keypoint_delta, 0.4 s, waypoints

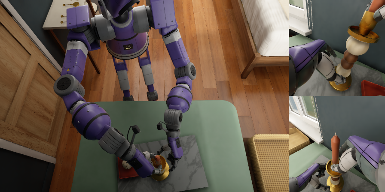R -21 779 118, 47 86 22, 40 2 -92, 12, tips 16 28 124, 16 65 125, 7 45 62, -11 43 56. L 8 931 142, -54 71 -45, -64 0 77, 48, tips 15 -4 125, 15 -90 125, 6 -44 74, -10 -40 66. Base. Camera 1828, -8 88 47, 100 9 0

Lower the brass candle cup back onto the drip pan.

R500500500504500490495500512t503522493i503478492m500500500r500500500 L478529482508500490491500511t501489500i501512500m500500499r500500499
